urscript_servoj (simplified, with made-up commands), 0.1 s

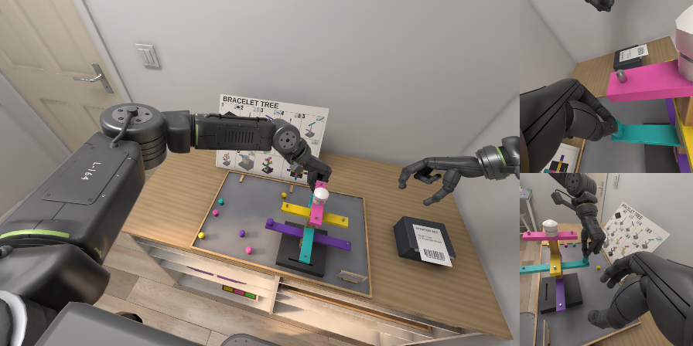R joints 104 64 -112 90 141 -60 -31, 493 -240 298, -38 32 -87, 65 76 0, 41, tips 12 12 104, 20 66 105, 6 66 105, -8 34 55, -18 33 50. L joints 87 24 -102 84 107 -39 -5, 523 -42 203, -23 -13 -96, -49 87 0, 0, tips 13 -34 105, 14 -43 106, 5 -37 62, -8 -33 56, -18 -33 50. Torso joints 805. Base. Camera 131 19 674, 65 17 -74, 26 -97 0
right: servoj([1.8145, 1.1089, -1.9582, 1.5793, 2.4569, -1.0494, -0.5329])
right: rq_move(125)
right: set_thumb([0.012, 0.012, 0.104])
right: set_index([0.020, 0.066, 0.105])
right: set_middle([0.006, 0.066, 0.105])
right: set_ring([-0.008, 0.034, 0.055])
right: set_little([-0.018, 0.033, 0.050])
left: servoj([1.5124, 0.4110, -1.7851, 1.4707, 1.8716, -0.6862, -0.0929])
left: rq_move(255)
left: set_thumb([0.013, -0.034, 0.105])
left: set_index([0.014, -0.043, 0.106])
left: set_middle([0.005, -0.037, 0.062])
left: set_ring([-0.008, -0.033, 0.056])
left: set_little([-0.018, -0.033, 0.050])
set_torso([0.805])
set_base([0.000, 0.000, 0.0000])

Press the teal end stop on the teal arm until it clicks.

right: servoj([1.8126, 1.1063, -1.9578, 1.5743, 2.4589, -1.0508, -0.5353])
right: set_middle([0.005, 0.067, 0.105])
right: set_little([-0.017, 0.033, 0.050])
left: servoj([1.4980, 0.4078, -1.7864, 1.4602, 1.8683, -0.6806, -0.1030])
left: set_thumb([0.013, -0.039, 0.103])
left: set_index([0.015, -0.037, 0.104])
left: set_middle([0.005, -0.037, 0.059])
left: set_ring([-0.008, -0.033, 0.053])
left: set_little([-0.018, -0.033, 0.048])
set_base([0.000, 0.000, -0.0003])
